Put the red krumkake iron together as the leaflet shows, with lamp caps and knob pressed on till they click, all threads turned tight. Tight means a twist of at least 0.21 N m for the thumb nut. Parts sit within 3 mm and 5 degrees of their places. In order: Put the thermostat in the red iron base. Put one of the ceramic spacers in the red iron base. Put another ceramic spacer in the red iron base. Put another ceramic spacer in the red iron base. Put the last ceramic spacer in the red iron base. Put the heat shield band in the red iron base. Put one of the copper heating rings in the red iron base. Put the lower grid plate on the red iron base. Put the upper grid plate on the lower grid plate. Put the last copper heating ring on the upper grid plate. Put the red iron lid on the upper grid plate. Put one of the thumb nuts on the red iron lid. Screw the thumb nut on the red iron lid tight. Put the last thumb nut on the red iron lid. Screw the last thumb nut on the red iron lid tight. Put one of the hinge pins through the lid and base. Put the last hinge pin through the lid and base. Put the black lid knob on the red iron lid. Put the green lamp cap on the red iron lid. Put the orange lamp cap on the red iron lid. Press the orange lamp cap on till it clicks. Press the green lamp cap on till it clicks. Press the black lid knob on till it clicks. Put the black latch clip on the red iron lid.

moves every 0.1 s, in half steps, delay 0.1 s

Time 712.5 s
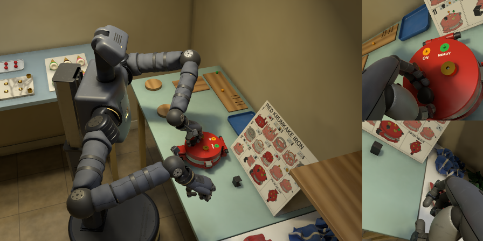C541 R524777463500600501599500514012t518528607i517566608m507543574r490540566l479539559e428742427 L522796555500600500427500432031t515477624i524430626m506430625r490458558l478459553e516723612

L506456530t500494499i499503499m500502499r500501506l501501505e494464534
L513464560t500498500i500502500m500502500l500500503e489450558
L521482586500498500500r500500501e489458582
L523500600e489478592
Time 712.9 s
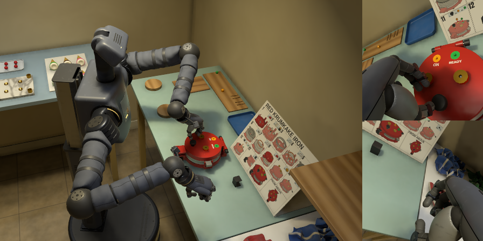C541 R524777462500600501599500514012t518528607i517566608m507543574r490540566l479539559e428742427 L523788561500600500427500432025t515473624i524433625m506432625r490460565l479461559e514716619

L525510604500498500500
L525512604
L525512602500498500500
L523510604502496500500e471504596
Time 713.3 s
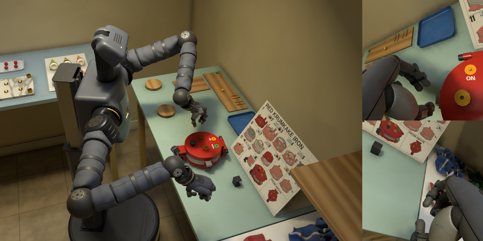C541 R524777463500600501599500514012t518528607i517566608m507543574r490540566l479539559e428742427 L529789582500600499427500431026t515474624i524433626m506433625r490460566l478461560e512714640

L523510604e463502594
L525510602500498500500
L525510602500498500500e453528593
L525510604e447526589
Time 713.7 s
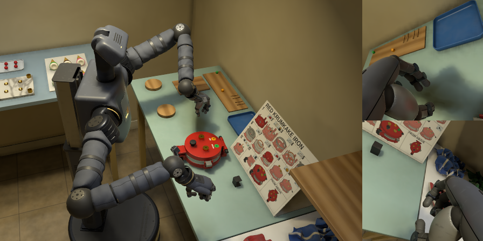C541 R524777463500600501599500514012t518528607i517566608m507543574r490540566l479539559e428742427 L535792607500600499429500430026t515474624i524433626m506433625r490460566l478461560e501717667

L523512604502498500500
L525510602502496500500
L525510602
L525510602500498500500e435520561
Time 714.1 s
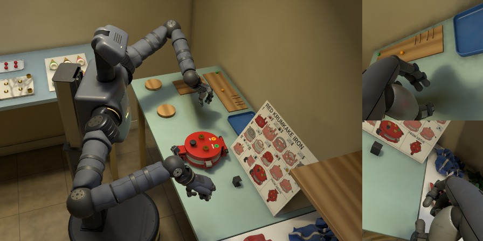C541 R524777463500600501599500514012t518528607i517566608m507543574r490540566l479539559e428742427 L539794627500600500430500429026t515474624i524433626m506433625r490460566l478461560e492721680

L525510602e435526555
L525510604500498498500
L523512604
L523512602500496500500e446536535
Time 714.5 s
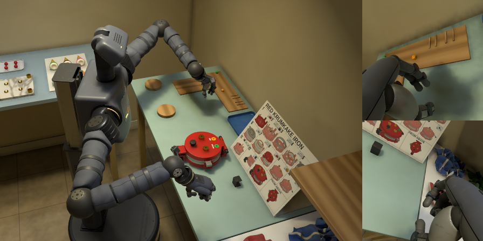C541 R524777463500600501599500514012t518528607i517566608m507543574r490540566l479539559e428742427 L545796649500600499431499428026t515474624i524433626m506433625r490460566l478461560e478727692

L525512602
L525510602502498500500
L525508602502498498500
L525510602
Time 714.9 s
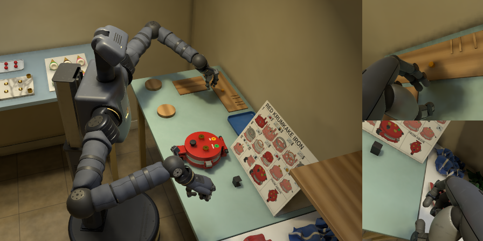C541 R524777463500600501599500514012t518528607i517566608m507543574r490540566l479539559e428742427 L550799672499600500432499427026t515474624i524433626m506433625r490460566l478461560e467733698

L525510602500496500500
L525512602e488500504
L525510602
L525510602502498498500
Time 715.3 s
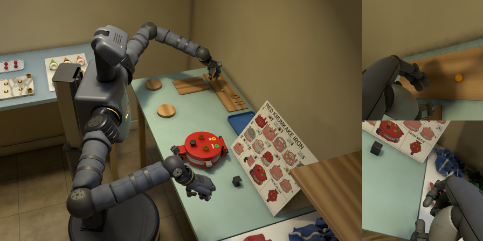C541 R524777463500600501599500514012t518528607i517566608m507543574r490540566l479539559e428742427 L555801694499600499434499425026t515474624i524433626m506433625r490460566l478461560e463735700

L523510602
L525510602500498498500
L523510596500496500500
L521508586e532500486
